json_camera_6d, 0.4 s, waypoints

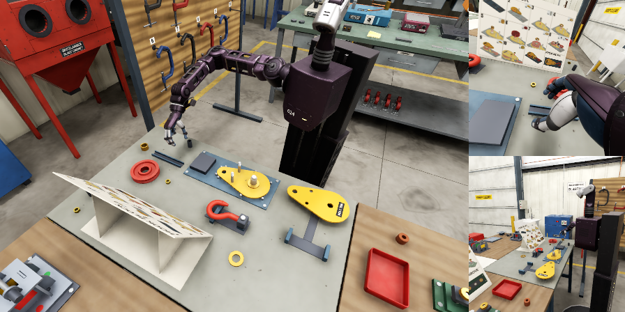R -232 -68 1017, 28 86 42, -71 49 -51, 50, tips 13 8 104, 20 71 106, 5 70 106, -9 34 56, -18 33 50. Base. Camera 787, 2 -71 -71
{"arm": {"position": [-0.232, -0.068, 1.017], "rotation": [0.647, 0.155, -0.746, -0.707, 0.487, -0.513], "gripper": 0.050, "thumb": [0.013, 0.008, 0.104], "index": [0.020, 0.071, 0.106], "middle": [0.005, 0.070, 0.106], "ring": [-0.009, 0.034, 0.056], "little": [-0.018, 0.033, 0.050]}, "base": [0.000, 0.000, 0.000]}

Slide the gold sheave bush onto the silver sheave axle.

{"arm": {"position": [-0.358, -0.113, 1.061], "rotation": [0.277, 0.218, -0.936, -0.951, 0.205, -0.233], "gripper": 0.050, "thumb": [0.013, 0.008, 0.104], "index": [0.020, 0.071, 0.106], "middle": [0.005, 0.070, 0.106], "ring": [-0.009, 0.033, 0.055], "little": [-0.018, 0.033, 0.050]}, "base": [0.000, 0.000, 0.000]}
